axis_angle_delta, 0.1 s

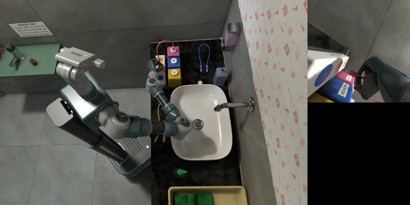R 522 120 123, 95 12 -30, -13 99 0, 0, tips 18 37 106, 19 53 108, 7 45 63, -10 43 56, -22 42 51. Base. Camera 82 -538 1348, 17 35 -92, 77 -63 -10

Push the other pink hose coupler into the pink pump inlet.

position: 0.1 0.2 -0.4; gripper: 0.0; thumb: 0.2 1.5 -0.8; index: 0.3 -1.5 -1.0; middle: 0.0 0.0 0.0; ring: 0.0 0.0 0.0; little: 0.0 0.0 0.0
